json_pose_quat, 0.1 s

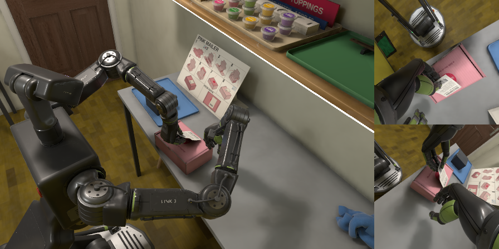R 525 -171 945, 2 -17 -99, -5 98 -17, 30, tips 15 25 125, 21 69 125, 4 70 126, -12 70 122, -27 72 109. L 467 -17 936, 71 1 -70, 70 -1 71, 0, tips 15 -40 124, 21 -52 125, 4 -51 125, -13 -48 122, -28 -49 109. Base. Camera -25 -697 1775, 45 58 -68, 79 -62 0
{"right": {"position": [0.525, -0.171, 0.945], "rotation": [0.009, -0.024, 0.996, -0.083], "gripper": 0.030, "thumb": [0.015, 0.025, 0.125], "index": [0.021, 0.069, 0.125], "middle": [0.004, 0.070, 0.126], "ring": [-0.012, 0.070, 0.122], "little": [-0.027, 0.072, 0.109]}, "left": {"position": [0.467, -0.017, 0.936], "rotation": [0.269, 0.654, 0.651, 0.275], "gripper": 0.000, "thumb": [0.015, -0.040, 0.124], "index": [0.021, -0.052, 0.125], "middle": [0.004, -0.051, 0.125], "ring": [-0.013, -0.048, 0.122], "little": [-0.028, -0.049, 0.109]}, "base": [0.000, 0.000, 0.000]}

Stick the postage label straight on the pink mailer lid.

{"right": {"middle": [0.005, 0.069, 0.125], "ring": [-0.013, 0.070, 0.122]}, "left": {"position": [0.460, -0.016, 0.923], "rotation": [0.276, 0.651, 0.648, 0.284], "thumb": [0.015, -0.046, 0.122], "index": [0.020, -0.050, 0.124], "middle": [0.004, -0.049, 0.124], "ring": [-0.013, -0.049, 0.122], "little": [-0.028, -0.050, 0.109]}}
